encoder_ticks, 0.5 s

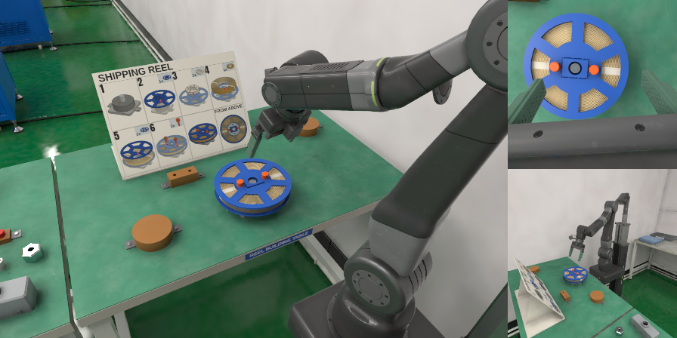R joints -17 1 110 -5 47 12, 430 33 985, 39 6 -92, 14 -99 0, 110. Torso joints 347. Base. Camera -178 408 1464, 69 -37 -62, -46 -89 2
1852,2055,3298,1996,2580,2180,110,347,0,0,2048

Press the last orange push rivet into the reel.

done
